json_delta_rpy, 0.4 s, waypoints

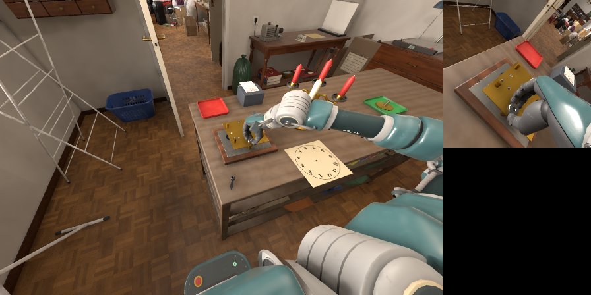R 455 -274 931, 0 -1 -100, 98 19 -1, 17, tips 16 31 124, 24 63 125, 6 62 125, -10 43 56, -22 42 51. Base. Head -20 50. Camera 124 -31 1353, 60 -22 -77, -34 -94 0

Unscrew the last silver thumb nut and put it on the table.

{"arm": {"position": {"x": -0.3, "y": 0.6, "z": 0.5}, "rotation": {"roll": 0.9, "pitch": -0.4, "yaw": 5.1}, "grip": 0.22, "thumb": {"thumb_x": 0.3, "thumb_y": -3.1, "thumb_z": 0.3}, "index": {"index_x": -0.1, "index_y": 2.1, "index_z": -0.1}, "middle": {"middle_x": 0.0, "middle_y": 2.4, "middle_z": 0.0}, "ring": {"ring_x": -0.1, "ring_y": 0.3, "ring_z": -0.2}, "little": {"little_x": 0.4, "little_y": 0.0, "little_z": 0.0}}, "base": {"forward": 0.0, "left": 0.1, "turn_left": 0.0}}
